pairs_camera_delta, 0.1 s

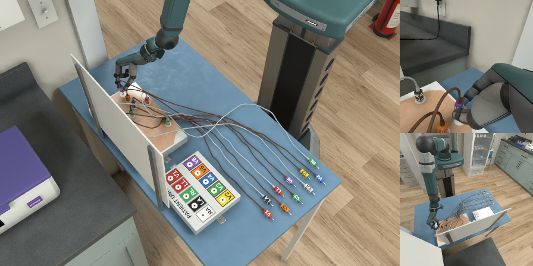R -273 -166 1454, -27 90 35, -92 -35 17, 2, tips 17 34 124, 16 58 125, 7 45 63. Base. Camera 1199, 1 -55 -83

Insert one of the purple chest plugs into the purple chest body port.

position x=-1 y=-1 z=+3 rotation rx=+0.8 ry=-1.6 rz=+0.5 grip=-2 thumb thumb_x=+1 thumb_y=+6 thumb_z=-2 index index_x=+1 index_y=-5 index_z=-2 middle middle_x=+0 middle_y=+0 middle_z=+1 | base forward=+0 left=+0 turn_left=+0.0
